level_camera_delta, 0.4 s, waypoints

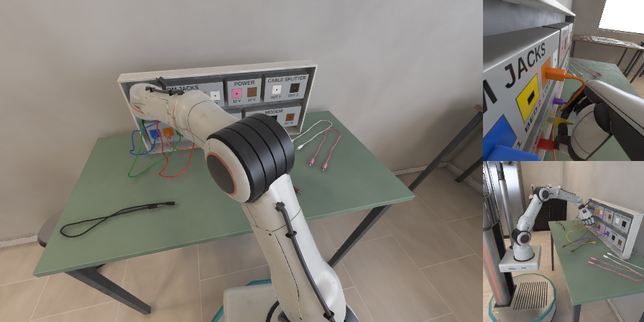R -141 489 657, -6 89 46, 100 2 9, 1, tips 24 51 154, 27 81 157, 9 65 86, -15 62 77, -32 61 70. Base. Camera 583, 0 70 72, 100 0 0

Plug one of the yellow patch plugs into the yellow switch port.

R499500503500500500499t502517492i502481489m500499502r500501500l500500501 B500500500
